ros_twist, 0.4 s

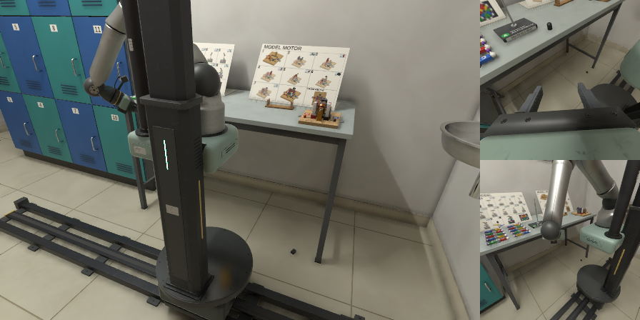R 181 372 795, 63 -53 -57, -65 -76 1, 70. Base. Camera -733 -447 1141, 83 33 -44, 38 -92 2

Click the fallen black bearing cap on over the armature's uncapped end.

twist: {linear: {x: 0.000, y: -0.001, z: -0.060}, angular: {x: 0.00, y: 0.00, z: 0.00}}
gripper: {position: 0.070}
cmd_vel: {linear: {x: 0.000, y: 0.000}, angular: {z: 0.000}}
